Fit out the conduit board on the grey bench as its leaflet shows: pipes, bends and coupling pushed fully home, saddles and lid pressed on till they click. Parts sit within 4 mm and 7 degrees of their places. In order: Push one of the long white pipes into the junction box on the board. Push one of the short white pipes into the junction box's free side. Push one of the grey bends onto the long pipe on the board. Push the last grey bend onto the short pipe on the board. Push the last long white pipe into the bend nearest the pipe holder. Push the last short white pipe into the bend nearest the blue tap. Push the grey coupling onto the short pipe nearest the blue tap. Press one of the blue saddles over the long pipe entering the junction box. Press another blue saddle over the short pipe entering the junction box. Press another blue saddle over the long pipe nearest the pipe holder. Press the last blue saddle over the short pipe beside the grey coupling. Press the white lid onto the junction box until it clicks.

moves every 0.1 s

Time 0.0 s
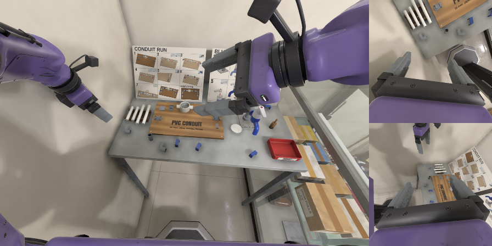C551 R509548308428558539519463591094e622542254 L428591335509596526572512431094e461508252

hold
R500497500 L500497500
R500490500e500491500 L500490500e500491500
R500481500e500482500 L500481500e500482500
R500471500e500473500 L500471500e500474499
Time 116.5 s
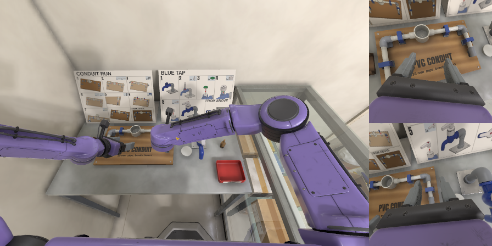C551 R483638352499571571600500501046e559564302 L434649338527575560591501458071e389537271

R545431489 L573511500502539498506
R554437490 L572511500502539498500
R562443492499501500500 L571511500502539498500
R569452493 L571511501501539498500
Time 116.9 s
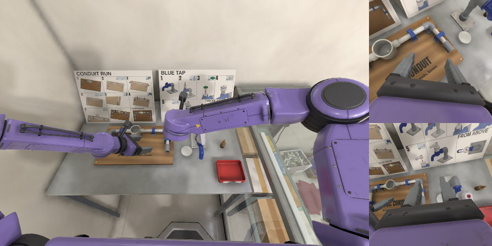C551 R498618349499571570600500501046e576551297 L457652338550574546567501426077e389547279

R574460495 L571511500501539498500
R578471497499500500500 L573511500501539497500
R581479499 L574512500501539497500e521551533
R584489501498500500500 L573512500500536497500e528549533
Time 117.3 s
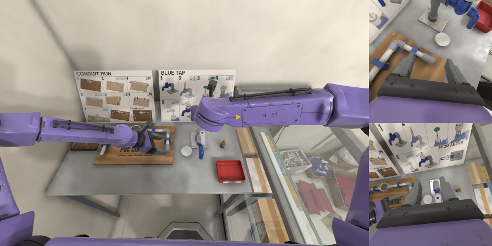C551 R520607348499572570600500501046e599547286 L478656339565573522532501405077e393559289

R585498502 L568512501500531497500
R585507504 L556511500500523498500
R583516506 L543508500500516498500
R580524508 L527505499
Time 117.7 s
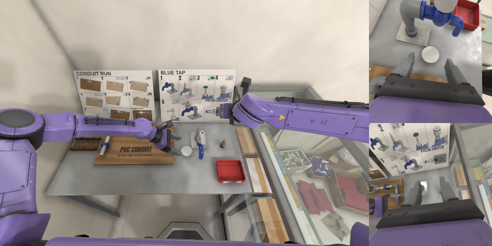C551 R546608349499573569600500501046e618553270 L497659339570571503504500400077e403571297

R576531510
R568536511499501499500 L505501500
R559539512
R545535511
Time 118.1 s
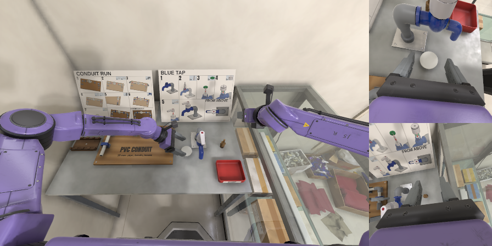C551 R567617352499573568600500501046e628563258 L500660339571571500500500400077e406572299

R532529508
R519518505
hold
hold
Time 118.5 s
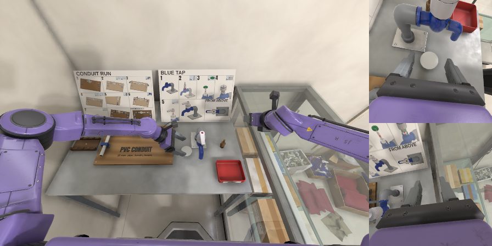C551 R576625354500573568600500500046e629566255 L500660339571571500500500400077e406572298

R500501500
hold
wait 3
L507505500
L513511500
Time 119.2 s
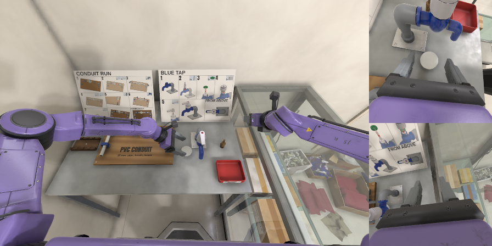C551 R576625354500573568600500500046e630566255 L500660339571571500501500400077e406572299

L517519500
L515523500
L510522500
L505518499
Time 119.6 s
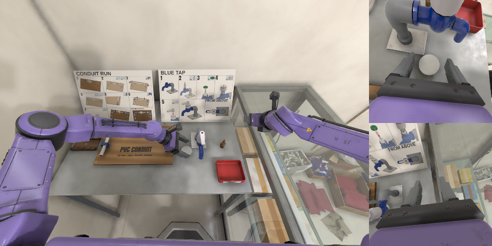C551 R576625354500573568600500500046e629566255 L505666339571571500500500400077e410577301

L502512499
hold
hold
L500501500501500500469
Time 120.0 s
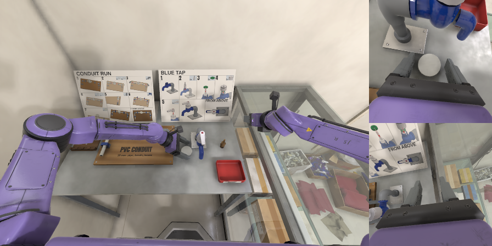C551 R576625354500573568600500500046e630566255 L506669339571571500500500400077e412579301

hold
hold
hold
hold
hold
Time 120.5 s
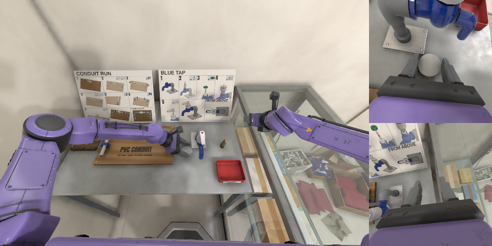C551 R576625354500573568600500500046e630566255 L506669339571571501500501400056e412579301

L500491500
L498482501
L489474505500497500500
L476471510500494500500
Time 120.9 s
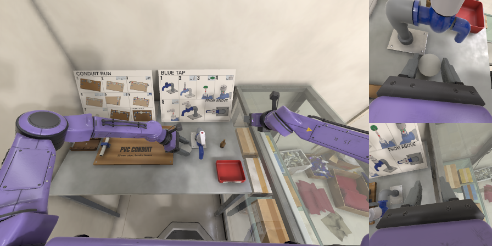C551 R576625354500573568600500500046e629566255 L504664339571571502502501400056e410576301

L457471518500489500500e467479483
L439474525499486500500
L427478531499483500500
L420482534500482500500
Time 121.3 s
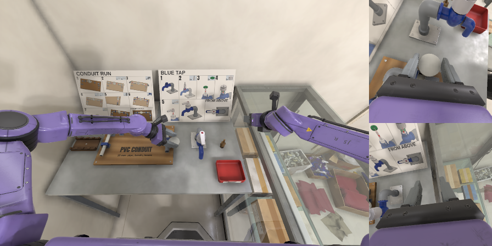C551 R576625354500573568600500500046e630566255 L487656347570571512516500401056e400570295

L418486535500482500500
L417489535500482500500e464498469
L416493535500482500500e470503473
L416496535500482500500e474507475
